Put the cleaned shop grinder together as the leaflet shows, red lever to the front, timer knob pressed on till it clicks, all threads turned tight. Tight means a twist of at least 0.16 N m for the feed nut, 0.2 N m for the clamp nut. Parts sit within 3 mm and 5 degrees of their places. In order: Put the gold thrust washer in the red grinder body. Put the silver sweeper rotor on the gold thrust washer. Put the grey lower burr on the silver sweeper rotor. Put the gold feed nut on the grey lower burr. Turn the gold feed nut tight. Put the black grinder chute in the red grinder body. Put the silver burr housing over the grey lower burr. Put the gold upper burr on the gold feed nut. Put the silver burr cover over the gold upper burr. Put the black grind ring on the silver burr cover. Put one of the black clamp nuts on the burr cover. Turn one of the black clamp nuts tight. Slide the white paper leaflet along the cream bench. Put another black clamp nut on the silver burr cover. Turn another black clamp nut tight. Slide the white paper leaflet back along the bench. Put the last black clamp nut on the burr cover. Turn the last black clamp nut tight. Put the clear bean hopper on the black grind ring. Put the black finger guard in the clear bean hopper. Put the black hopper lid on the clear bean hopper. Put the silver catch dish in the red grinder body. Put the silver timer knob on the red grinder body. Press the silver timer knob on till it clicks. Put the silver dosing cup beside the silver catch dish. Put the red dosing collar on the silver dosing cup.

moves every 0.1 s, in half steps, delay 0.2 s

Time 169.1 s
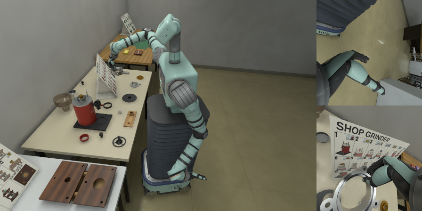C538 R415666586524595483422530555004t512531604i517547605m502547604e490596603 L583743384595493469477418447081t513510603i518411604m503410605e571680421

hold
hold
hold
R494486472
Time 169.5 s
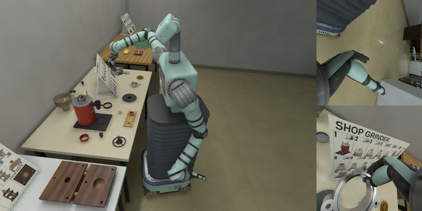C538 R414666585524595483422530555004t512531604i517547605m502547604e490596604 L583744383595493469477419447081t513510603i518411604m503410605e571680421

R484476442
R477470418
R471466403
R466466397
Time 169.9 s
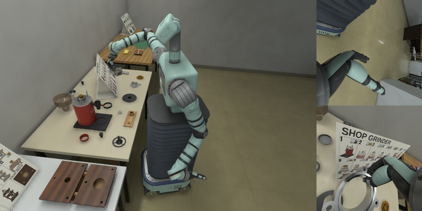C538 R412664578524595483422530555004t511531604i517547605m502548605e484599602 L583743384595493469477418447081t513510603i518411604m503410605e571680421

R465468400
R463470400t505535479i499478488m502488493
R461470400
R459472400500498500500
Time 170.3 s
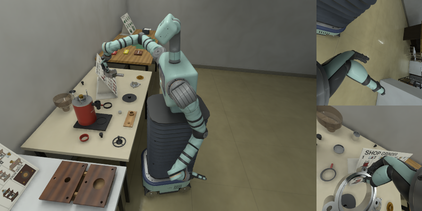C538 R404657555524596483422530555004t511531604i517547605m502548605e469604594 L583743384595493469477419447081t513510603i518411604m503410605e571680421

R457474401
R455476403
R453480403
R451482403
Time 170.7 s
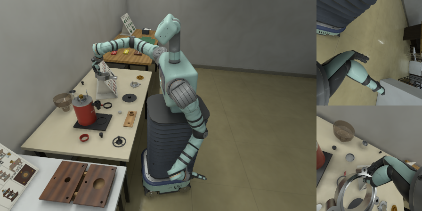C538 R394653533525596484422530555004t510531604i518546605m504549605e452606579 L583743384595493469477419447081t513510603i518411604m503410605e571680421

R449482406t507534479i498479489
R448484408
R446488408
R446492408
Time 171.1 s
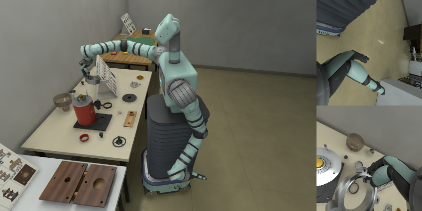C538 R382649512525595484422530555004t510531604i518546605m504549605e441606557 L583743384595493469477419447081t513510603i518411604m503410605e571680421

R449500416
R467520446t508534479
R487536477
R496524497
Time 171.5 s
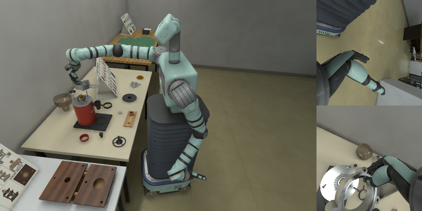C538 R370650493526595484422530555004t510531603i518546605m504549605e437607533 L583744383595493469477419447081t513510603i518411604m503410605e571680421

R501506506
hold
R502496502
hold
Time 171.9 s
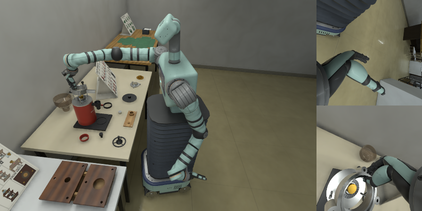C538 R369655491524596484422529555003t511532603i518546605m504548605e436610532 L583743383595493469477419447081t513510603i518411604m503410605e571680421

hold
hold
hold
R505494505t508533480
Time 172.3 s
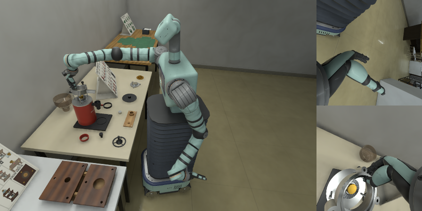C538 R369655491524596484421529555003t511532603i518546605m504548605e436610531 L583744383595493469477419447081t513510603i518411604m503410605e571680421

R505494505
hold
hold
R504494499506504497500
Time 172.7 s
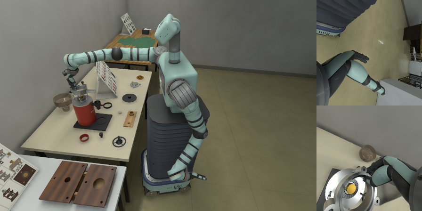C538 R369655492524596484421529555003t512532603i518547605m504548604e436610532 L583744383595493469477419447081t513510603i518411604m503410605e571680421

R504492498512508496500
R501494496514510496500
R501494496512510496500
R504492499508506497500
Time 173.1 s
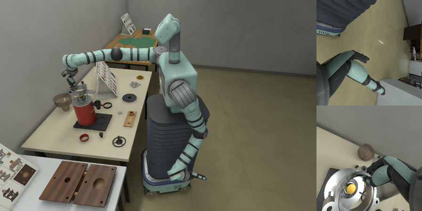C538 R369655491525596489425527561004t513531604i518547605m504548604e437609526 L583744383595493469477419447081t513510603i518411604m503410605e571680421

R504494501502502500500
hold
hold
R504494501498494500500
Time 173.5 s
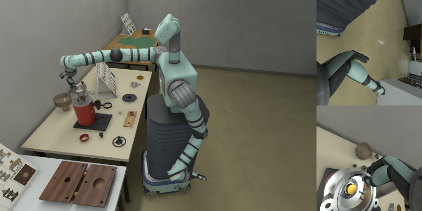C538 R369655491525596492427525564004t513531604i518547605m504548604e437608522 L583744383595493469477419447081t513510603i518411604m503410605e571680421

R504494501496488501500
R502494504494486501500
R502494504494488501500
R504494501496494501500
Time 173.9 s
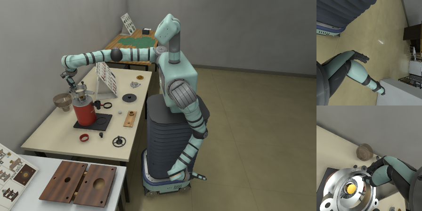C538 R369654491525596491422525557004t514531604i518547605m504548604e437609526 L583744383595493469477419447081t513510603i518411604m503410605e571680421

R504494501
hold
hold
hold
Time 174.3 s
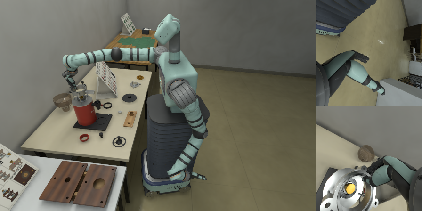C538 R369654491525596491420526555004t514531604i518547605m504548604e437609528 L583744383595493469477419447081t513510603i518411604m503410605e571680421

R504504501
R504512499498500498500
R502514500
R502514502
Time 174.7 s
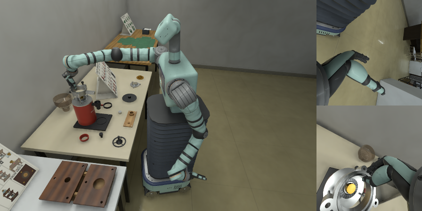C538 R369656491525596490421526555004t514531604i518547605m504548604e437610528 L583744383595493469477419447081t513510603i518411604m503410605e571680421

R504520501
R504526501
R504528501
R504528501
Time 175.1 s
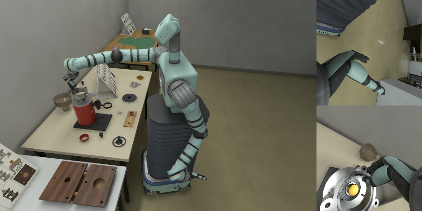C538 R369662491525596490421526555004t513531604i518547605m504548604e437613528 L583744383595493469477419447081t513510603i518411604m503410605e571680421

R502526500
R502524500
R504512499
hold
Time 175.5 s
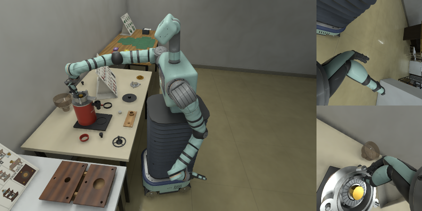C538 R369669491525596490421526555004t513531604i518547605m504548604e437617528 L583744383595493469477419447081t513510603i518411604m503410605e571680421

hold
R504496501500500502500t504527487i498483492m500491496
Rt501510497i499494498m500497499
Rt500499500i499501500m500501500
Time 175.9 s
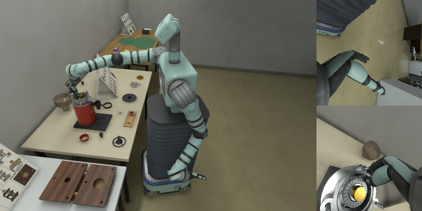C538 R369670491524597490420526555004t513531604i519547605m504548604e437617528 L583744383595493469477419447081t513510603i518411604m503410605e571680421

Rt500499500i499501500m500502500
Rt500498500i500502500m500502500
Rt500497500i500502500m500502500
Rt500493500i500506500m500505500
Rt499492500i499506499m500505500
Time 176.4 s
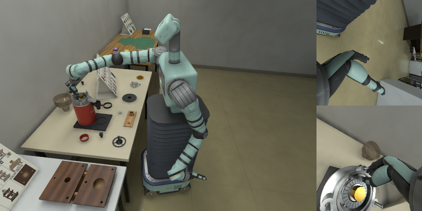C538 R369670491524597490420526555008t514530604i519550606m504550605e437617528 L583744383595493469477419447081t513510603i518411604m503410605e571680421

Rt499490501i499504500
hold
R504492498t498490502
R504472498t498489502i500499500
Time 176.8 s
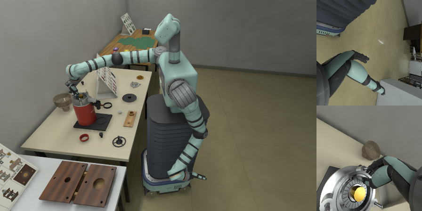C538 R369670491524596490420526555015t514528603i518556605m504555605e437617528 L583744383595493469477419447081t513510603i518411604m503410605e571680421

R504450499
R504444501t500501501
R502450504t500505500
R502468502
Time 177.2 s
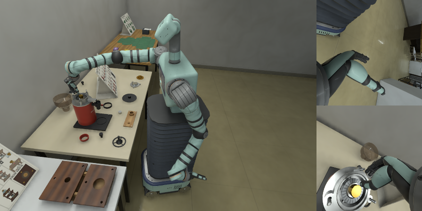C538 R369661491524597490420526555025t512518605i518555605m504555605e437613529 L583744383595493469477419447081t513510603i518411604m503410605e571680421

R502488502
hold
hold
R519494524t500495500i500506500m500505501
R538492547500500502500t500489500i500511500m500511501
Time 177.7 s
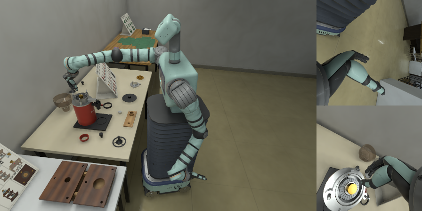C538 R369658491524596490420526555020t512523605i518555605m504555605e437611529 L583744383595493469477419447081t513510603i518411604m503410605e571680421

R555496569500502502500t500484500i500516500m500516501e510492610
R567500584500502502500t500483500i500516500m500517500
R570508588502502502500
R570514588502504502500
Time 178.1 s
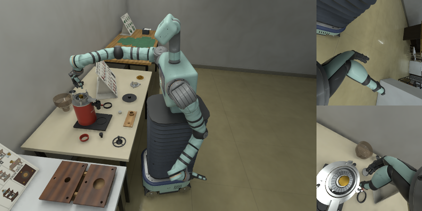C538 R378657502522597491420523555043t512512605i518567606m504568606e439610552 L583744383595493469477419447081t513510603i518411604m503410605e571680421

R568518586
R566520586502502500500
R566522586502502502500
R566524586502502502500
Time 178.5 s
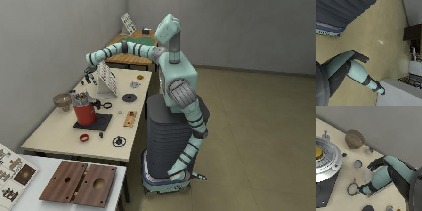C538 R393661521519598491420521557061t512502605i518575606m504576605e449609575 L583744383595493469477419447081t513510603i518411604m503410605e571680421

R564526587502504502500
R564528587502504502500
R562530587502502502500
R559530585502502502500
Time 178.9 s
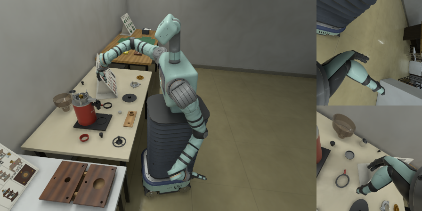C538 R406667541516598492421517559062t512502605i518576606m504576605e465608591 L583743384595493469477419447081t513510603i518411604m503410605e571680421

R557532585502502502500
R555532586502502504500
R555534586502504504500
R554534586
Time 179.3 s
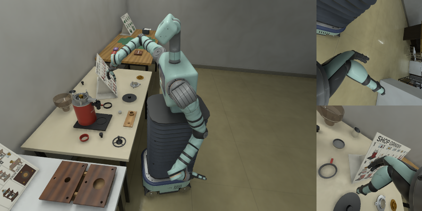C538 R419675560513599493422515560062t512502605i518576606m504576605e482602602 L583744384595493469477419447081t513510603i518411604m503410605e571680421

R552536586502502502500
R552536586502502504500
R550536586502502504500
R548538587502502504500
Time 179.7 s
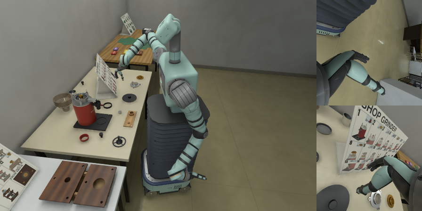C538 R431684580511599494422512562062t512502605i518576606m504576605e495595605 L583744384595493469477419447081t513510603i518411604m503410605e571680421

R548538589502504504500
R548538589502504504500
R546536587502502504500
R544534589502502504500
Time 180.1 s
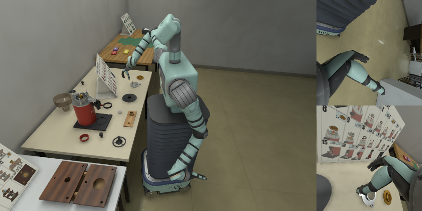C538 R441693600508600495423509564062t512502605i518576606m504576605e500591605 L583744384595493469477419447081t513510603i518411604m503410605e571680421

R544534589502504504500
R542534591502504504500
R540530594505502505500
R540526588
